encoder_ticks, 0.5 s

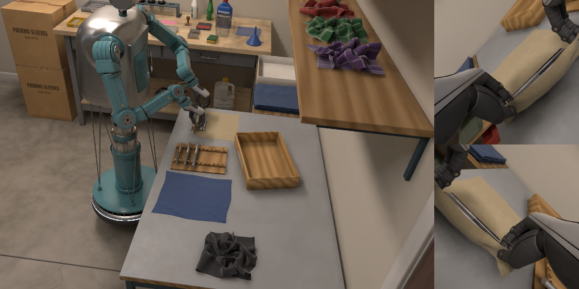R joints 14 12 -40 110 -8 -79 39, 426 -75 843, 2 0 -100, 100 7 2, 0, tips 16 41 123, 21 54 124, 4 52 123. L joints 46 34 -80 112 10 -77 77, 425 100 842, 1 0 -100, -100 7 -1, 0, tips 15 -39 123, 21 -54 125, 4 -53 124. Torso joints 364. Base. Camera 683 -1730 1960, -7 80 -59, 99 13 6
2209,2184,1588,3299,1956,1150,2493,0,16,41,123,21,54,124,4,52,123,2573,2435,1138,3324,2159,1173,2922,0,15,-39,123,21,-54,125,4,-53,124,364,0,0,2048

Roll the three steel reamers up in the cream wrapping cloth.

2209,2184,1588,3299,1956,1150,2493,0,17,50,119,21,46,121,5,51,123,2573,2435,1138,3325,2158,1173,2922,0,16,-52,118,21,-46,121,4,-49,123,364,0,0,2048
